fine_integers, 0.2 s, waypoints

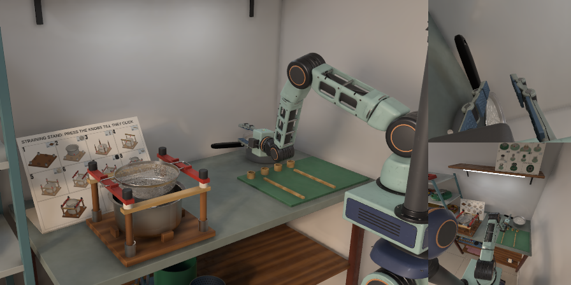R 791 -63 994, 98 -17 -5, 4 -7 100, 49. Base. Camera -587 1080 1551, 77 -56 -32, -58 -81 1
79134,-6254,99429,13620,10799,11042,4878,0,0,0

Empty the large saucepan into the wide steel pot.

79282,-6285,97458,13634,10805,11041,4879,0,0,0
